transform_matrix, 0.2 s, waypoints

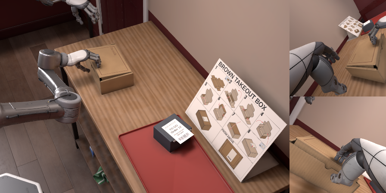R 665 139 98, 52 -3 -85, 85 -5 52, 41, tips 14 23 134, 25 79 135, 6 81 135, -11 79 131. L 734 367 192, 25 -28 -93, -61 70 -38, 75, tips 11 -5 134, 25 -97 135, 7 -97 136, -12 -97 131. Base. Camera 278 -1298 1333, 30 65 -70, 90 -43 -1
right matrix: 0.063 0.853 0.518 0.665 0.998 -0.054 -0.033 0.139 -0.001 0.520 -0.854 0.098; gripper: 0.041; thumb: 0.014 0.023 0.134; index: 0.025 0.079 0.135; middle: 0.006 0.081 0.135; ring: -0.011 0.079 0.131
left matrix: -0.749 -0.613 0.252 0.734 -0.662 0.695 -0.278 0.367 -0.004 -0.375 -0.927 0.192; gripper: 0.075; thumb: 0.011 -0.005 0.134; index: 0.025 -0.097 0.135; middle: 0.007 -0.097 0.136; ring: -0.012 -0.097 0.131
base: 0.000 0.000 0.000

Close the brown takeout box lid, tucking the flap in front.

right matrix: 0.063 0.893 0.446 0.661 0.998 -0.058 -0.026 0.138 0.003 0.446 -0.895 0.086; gripper: 0.045; thumb: 0.014 0.020 0.134; index: 0.025 0.081 0.135; middle: 0.006 0.082 0.134; ring: -0.011 0.081 0.131
left matrix: -0.749 -0.613 0.251 0.734 -0.662 0.696 -0.278 0.367 -0.004 -0.375 -0.927 0.192; gripper: 0.076; index: 0.025 -0.096 0.135; middle: 0.007 -0.096 0.136; ring: -0.012 -0.096 0.131
